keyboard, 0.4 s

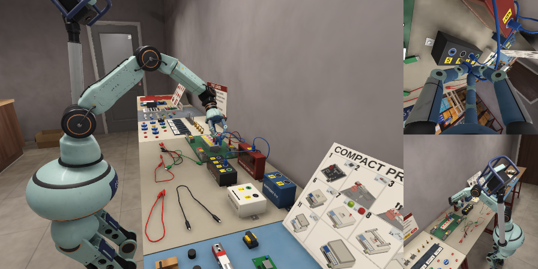R 80 343 940, 22 73 -65, 22 -68 -70, 8, tips 0 -15 147, 9 6 146, -9 6 146. Base. Camera 499, 0 33 94, 100 1 0

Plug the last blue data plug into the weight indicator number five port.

> a1 f22 k1 j1 x8
